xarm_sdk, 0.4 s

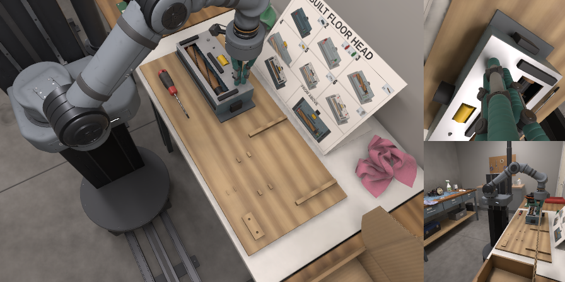R 160 496 99, 1 -1 -100, 96 -27 1, 9. Base. Camera 652 127 894, -39 22 -89, 49 87 0
arm.set_servo_cartesian([160.2, 495.9, 99.2, 179.4, 0.2, 74.5])
arm.set_gripper_position(61)
base.move(0.0, 0.0, 0.0)

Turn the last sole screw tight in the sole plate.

arm.set_servo_cartesian([159.4, 496.4, 99.1, 179.7, 0.3, 19.2])
arm.set_gripper_position(0)
base.move(-0.1, 0.0, 0.0)
